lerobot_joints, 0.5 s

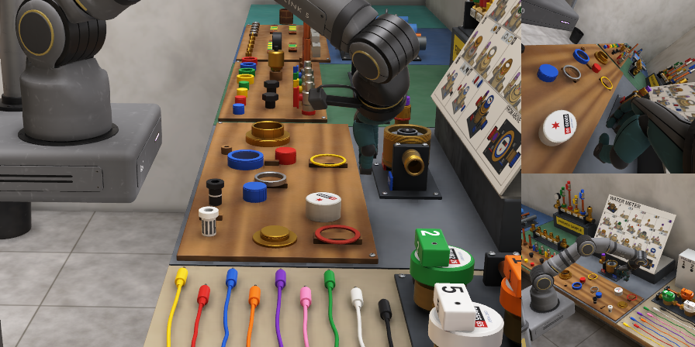R joints 28 51 -4 67 36 83 -129, 497 -154 887, 0 0 -100, 6 100 0, 5, tips 15 26 90, 15 52 91, 5 36 61. Torso joints 530. Base. Camera 389 -1261 1264, -3 95 -32, 100 3 0
{"j1.pos": 28.1, "j2.pos": 50.9, "j3.pos": -4.1, "j4.pos": 67.3, "j5.pos": 35.9, "j6.pos": 83.2, "j7.pos": -128.8, "grip.pos": 7, "thumb_x.pos": 14.7, "thumb_y.pos": 26.4, "thumb_z.pos": 89.6, "index_x.pos": 15.2, "index_y.pos": 52.0, "index_z.pos": 90.6, "middle_x.pos": 5.4, "middle_y.pos": 36.5, "middle_z.pos": 60.9, "t1.pos": 530.4, "forward.pos": 0.0, "left.pos": 0.0, "turn_left.pos": 0.0}

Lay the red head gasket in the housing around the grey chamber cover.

{"j1.pos": 35.5, "j2.pos": 57.7, "j3.pos": -6.2, "j4.pos": 61.3, "j5.pos": 32.8, "j6.pos": 87.8, "j7.pos": -138.8, "grip.pos": 8, "thumb_x.pos": 14.4, "thumb_y.pos": 25.9, "thumb_z.pos": 90.5, "index_x.pos": 14.8, "index_y.pos": 53.4, "index_z.pos": 92.0, "middle_x.pos": 5.4, "middle_y.pos": 36.4, "middle_z.pos": 62.8, "t1.pos": 530.2, "forward.pos": 0.0, "left.pos": 0.0, "turn_left.pos": 0.0}
